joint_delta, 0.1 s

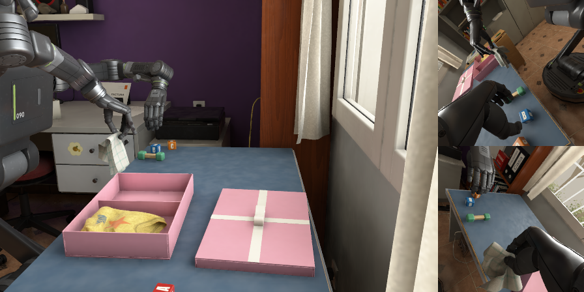R joints 127 22 -109 126 -112 55 -101, 398 31 160, 0 1 -100, 80 60 0, 0, tips 16 39 124, 22 52 126, 3 46 125, -12 47 122, -28 87 110. L joints 97 80 -86 108 123 -74 -65, 398 317 125, 0 0 -100, -4 100 0, 50, tips 15 -15 124, 21 -79 125, 4 -79 125, -13 -80 122, -27 -82 109. Torso joints 184. Base. Camera 967 -1105 469, -20 94 -28, 98 21 -1

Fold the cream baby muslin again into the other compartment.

R514519498533494561592500t505538478i497476488m503489493r500500500l500501499 L500500500500500500500501t500500500i500500500m500500500r500500500l500500500 B500500500
